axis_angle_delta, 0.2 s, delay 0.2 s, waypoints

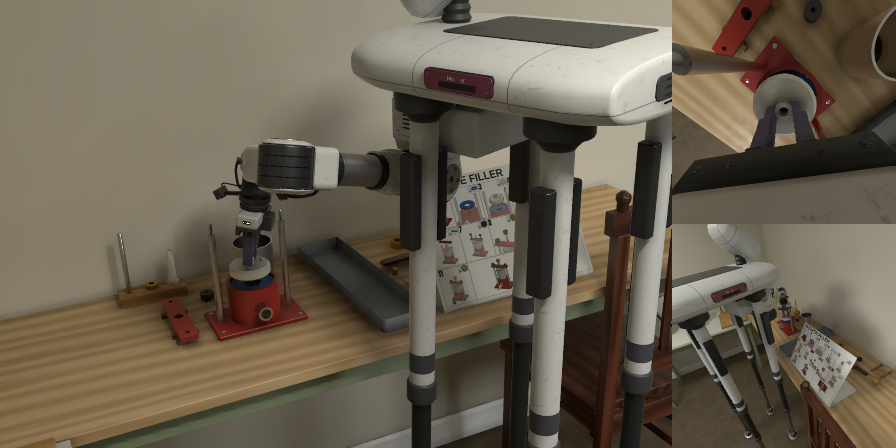R 584 210 156, 13 11 -98, 62 -78 -1, 23. Base. Camera -789 1124 894, 70 -60 -38, -66 -75 -5

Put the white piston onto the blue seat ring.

position: 0.3 -0.3 -1.1; rotation: -0.42 0.01 -0.91 0.6; gripper: 1.2
base: 0.0 0.0 0.0
